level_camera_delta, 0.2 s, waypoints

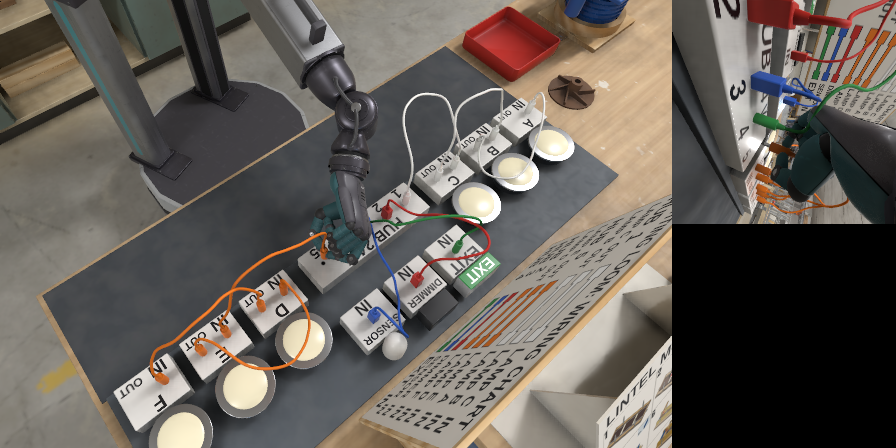R -19 688 326, -68 48 -56, 64 2 -77, 0, tips 18 36 104, 20 58 103, 7 32 70, -7 29 65, -17 29 62. Base. Camera 769, 1 87 49, 100 -1 0

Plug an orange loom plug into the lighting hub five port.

R499506500497501501501t501507495i501492495m500500501r499500498l502501501 B500500500
